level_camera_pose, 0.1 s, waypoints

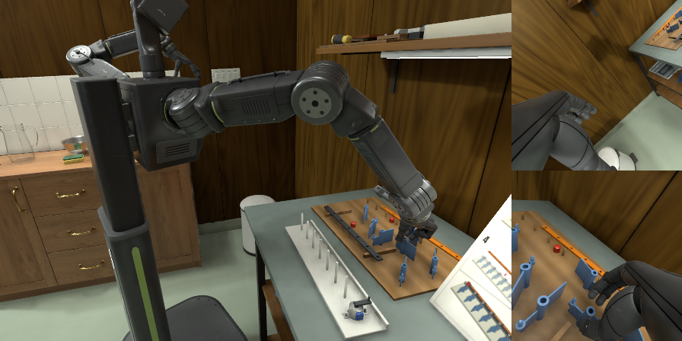R 372 451 641, -13 97 23, 88 0 47, 26, tips 12 20 104, 20 59 106, 5 58 105, -9 34 56, -18 34 49. L -297 79 1291, 0 100 -1, -99 0 -17, 81, tips 13 10 103, 18 -89 104, 3 -90 105, -11 -90 102, -24 -88 86. Camera 1310, -1 36 93, 100 4 0
R593613410487597523588500547026t500500500i500500500m500500500r500500500l500500500 L426520573500600499401500483081t500500500i500500500m500500500r500500500l500500500

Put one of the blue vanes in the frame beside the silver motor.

R593615410488597523588500547025
